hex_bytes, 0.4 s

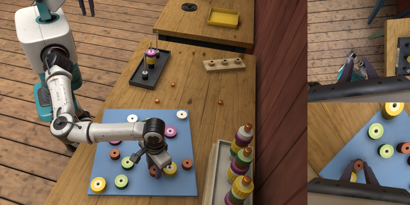R 2 840 428, 0 100 0, -59 0 81, 37. L -362 630 1262, 1 100 1, 97 -1 -23, 40. Base. Camera 870, 0 73 68, 100 0 0

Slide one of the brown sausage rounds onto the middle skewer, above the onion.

8008017CF800800800BC8800800800800800800AF6800800800
